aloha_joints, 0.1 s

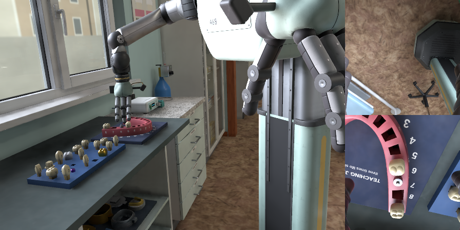R joints 81 104 -104 117 -69 -9 35, 276 -536 107, 0 -1 -100, 40 91 0, 122, tips 0 -71 145, 23 103 129, 0 68 147, -23 102 129. L joints 2 129 -9 130 -58 25 -136, 353 433 313, 0 0 -100, 0 -100 0, 126, tips 0 76 145, 23 -74 147, 0 -74 147, -23 -74 147. Torso joints 788. Base. Camera 613 668 403, -41 -88 -24, -90 43 -7
[0.029, 2.253, -0.162, 2.275, -1.011, 0.432, -2.380, 1.00, 0.000, 0.076, 0.145, 0.023, -0.074, 0.147, 0.000, -0.074, 0.147, -0.023, -0.074, 0.147, 1.420, 1.811, -1.818, 2.041, -1.198, -0.149, 0.615, 0.96, 0.000, -0.071, 0.145, 0.023, 0.103, 0.129, 0.000, 0.068, 0.147, -0.023, 0.102, 0.129, 0.788, 0.000, 0.000, 0.000]

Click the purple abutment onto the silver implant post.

[0.026, 2.253, -0.161, 2.273, -1.011, 0.433, -2.380, 1.00, 0.000, 0.076, 0.145, 0.023, -0.074, 0.147, 0.000, -0.074, 0.147, -0.023, -0.074, 0.147, 1.422, 1.737, -1.794, 2.057, -1.227, -0.154, 0.673, 0.82, 0.000, -0.060, 0.144, 0.023, 0.103, 0.129, 0.000, 0.058, 0.146, -0.023, 0.102, 0.129, 0.788, 0.000, 0.000, 0.000]
